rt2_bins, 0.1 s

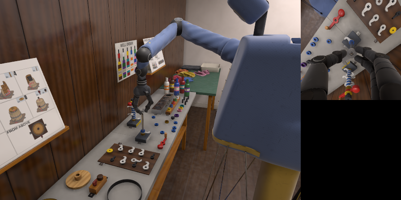R 647 9 216, 0 -1 -100, 62 78 -1, 22, tips 0 -23 176, 15 20 178, -15 22 178. Base. Camera 10 971 736, 48 -80 -36, -86 -51 -1

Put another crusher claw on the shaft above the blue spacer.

0 127 128 123 128 128 128 243 128 128 128 128 128 128 128 128 128 128 128 128
